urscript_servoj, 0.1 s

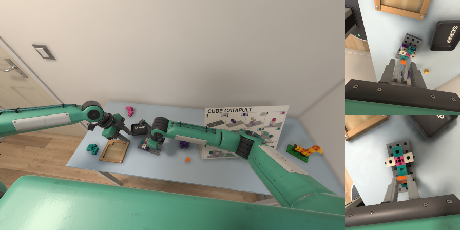R joints 53 6 -84 98 51 -79 13, 437 155 843, 5 29 -96, 96 -26 -3, 19. L joints 79 74 -103 125 93 -52 -46, 425 269 929, 1 -45 -89, 100 0 1, 32. Torso joints 700. Base. Head 6 50. Camera 131 11 1486, 64 7 -77, 11 -99 0
servoj([0.9195, 0.1112, -1.4625, 1.7054, 0.8857, -1.3746, 0.2276]) # right
rq_move(211) # right
servoj([1.3869, 1.2985, -1.7988, 2.1764, 1.6267, -0.9133, -0.8057]) # left
rq_move(180) # left
set_torso([0.700])
set_base([0.000, 0.000, 0.0000])
set_head([0.1099, 0.8729])

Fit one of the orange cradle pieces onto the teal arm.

servoj([0.9192, 0.1048, -1.4687, 1.6945, 0.8711, -1.3769, 0.2359]) # right
rq_move(254) # right
set_base([0.000, 0.000, -0.0002])
